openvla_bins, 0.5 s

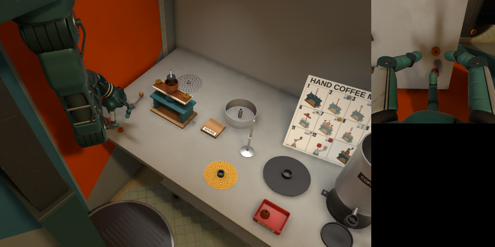R -278 -23 1288, 3 66 75, -91 32 -24, 50, tips 0 -33 152, 29 17 152, -28 16 152. Base. Camera 1774, -2 -66 -75

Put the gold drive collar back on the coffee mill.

125 152 153 128 128 128 86 128 128 128 128 128 128 128 128 128 128 128 128
